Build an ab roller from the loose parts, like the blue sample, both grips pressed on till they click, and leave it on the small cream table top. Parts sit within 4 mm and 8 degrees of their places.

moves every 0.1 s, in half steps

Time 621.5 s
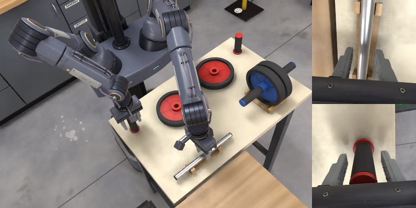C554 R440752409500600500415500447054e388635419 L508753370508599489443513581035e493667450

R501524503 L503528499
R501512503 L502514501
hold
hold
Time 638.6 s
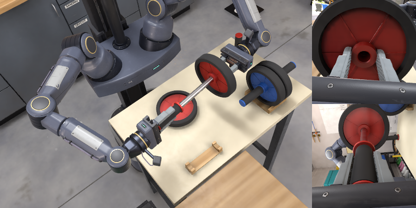C554 R486705387574500567500600500030e378691391 L523705421425500434434500575039e542647507

L441498452
L441498452
L451496459
L468498474498500499517
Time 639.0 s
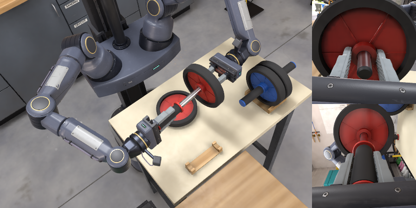C554 R486705387574500567500600500030e378691391 L513705411425500434434500575039e540647502

L484498488
hold
hold
hold
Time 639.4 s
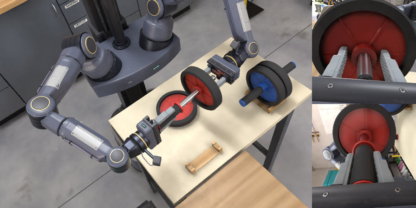C554 R486705387574501567499600499030e378691391 L511705410425499434434500575053e539647500

hold
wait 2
L506498510
L516498518
L541500539
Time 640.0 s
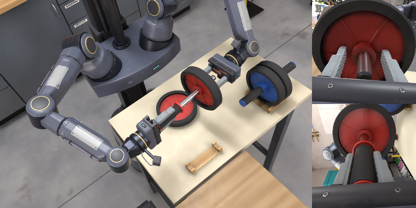C554 R486705387574501567499600499030e378690391 L513704412425499434434500575056e540647502

L561500558
R503496499 L573500570503500499500
R505496494 L568504567504500495500
R514496480 L531518548511500485500
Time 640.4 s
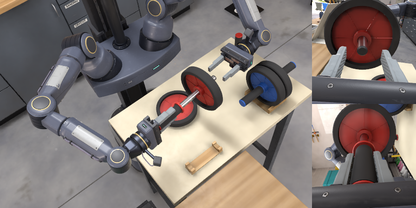C554 R486705387574501567499600499030e379691390 L526705424425501433433500575056e542647509

R521496466 L491532524523500475500
R525496461 L453546507535500463500
R524496463 L436556499541500455500
R516496475 L426560498544500450500
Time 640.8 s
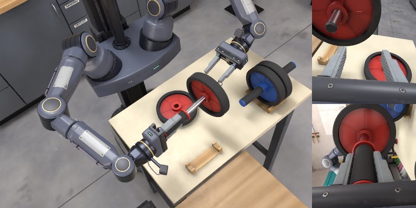C554 R491705379574501568499600499030e388693389 L520714427430533437433499574056e533638510

R509496486 L429560500544500450500
L430558503545500451500
L430558503546500449500
R499496502 L432558503544500448500
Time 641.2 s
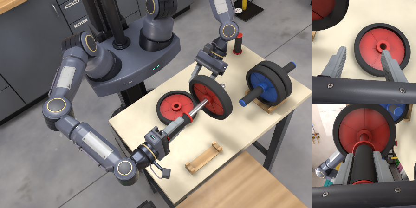C554 R493705377574501567499600499030e391693389 L505727427448572455433499574056e519629506

R499496502504500495500 L433556502544500448500
L432554503546500449500e372484415
L435550502545500451500
L443542504539500454500
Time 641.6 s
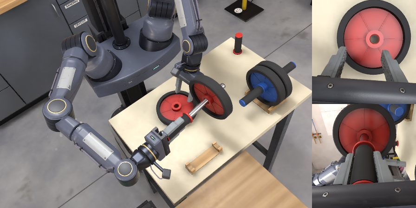C554 R493705377574500567500600500030e391694389 L494737427475594478433499574056e495625491

L451534506534500461500
L467522504523498471500
L483512503512498484500
L494504504
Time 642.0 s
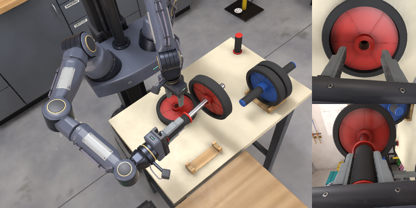C554 R492705377574500567500600500030e391694389 L485744427499600499433500574056e475629481

hold
hold
hold
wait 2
R500494504
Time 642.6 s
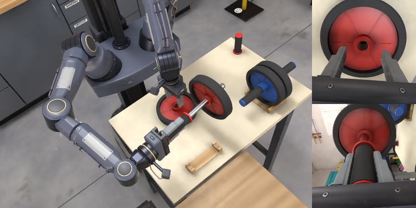C554 R492705377574500567500600500030e391694389 L485744427500600500432500574056e474629481

hold
R501494503
hold
hold
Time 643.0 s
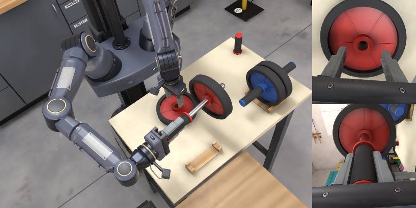C554 R492704377574500567500600500030e391694389 L485744427500600500432500574056e474629481

L501510503
L503522504
L505538504
L503546504
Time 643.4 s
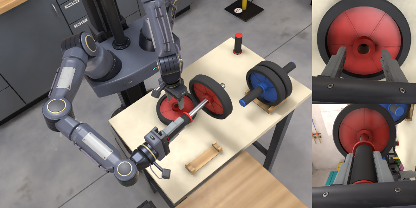C554 R492704377574500567500600500030e391694389 L485748427500600500432500574056e475631478

L503544504
L501532503
L501516503
hold
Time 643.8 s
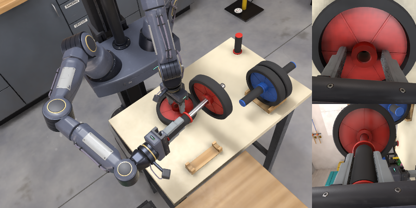C554 R492704377574500567500600500030e391694389 L485756427500600500433500574056e475634474

hold
L501498503500500500460
L501498503500500500460
L499498502500500500460
hold
L501498503500500500460
